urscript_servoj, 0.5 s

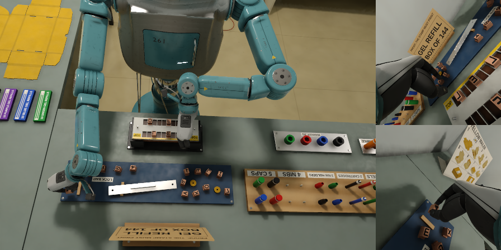R joints 60 7 -21 47 -16 -97 88, 627 -328 50, 0 0 -100, 13 -99 0, 5, tips 15 32 124, 16 60 125, 6 44 71. L joints 87 24 -97 117 39 -93 87, 457 66 112, 2 16 -99, -100 9 0, 14, tips 15 -26 125, 15 -67 126, 7 -43 72. Torso joints 308. Base. Camera 860 -15 1017, -46 9 -89, 0 100 10
servoj([1.0547, 0.1234, -0.3731, 0.8209, -0.2795, -1.7004, 1.5390]) # right
rq_move(242) # right
set_thumb([0.015, 0.032, 0.124]) # right
set_index([0.016, 0.060, 0.125]) # right
set_middle([0.006, 0.044, 0.071]) # right
servoj([1.5102, 0.4149, -1.6936, 2.0493, 0.6774, -1.6235, 1.5254]) # left
rq_move(218) # left
set_thumb([0.015, -0.026, 0.125]) # left
set_index([0.015, -0.067, 0.126]) # left
set_middle([0.007, -0.043, 0.072]) # left
set_torso([0.308])
set_base([0.000, 0.000, 0.0000])

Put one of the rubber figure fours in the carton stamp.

servoj([0.8678, 0.3087, -0.4360, 1.5214, -0.0419, -1.8023, 1.0426]) # right
rq_move(255) # right
set_thumb([0.016, 0.040, 0.122]) # right
set_index([0.017, 0.051, 0.123]) # right
set_middle([0.006, 0.044, 0.066]) # right
servoj([1.4785, 0.8218, -1.7274, 1.8537, 0.7699, -0.9059, 1.0008]) # left
rq_move(219) # left
set_thumb([0.016, -0.026, 0.125]) # left
set_index([0.015, -0.067, 0.125]) # left
set_middle([0.006, -0.043, 0.074]) # left
set_torso([0.309])
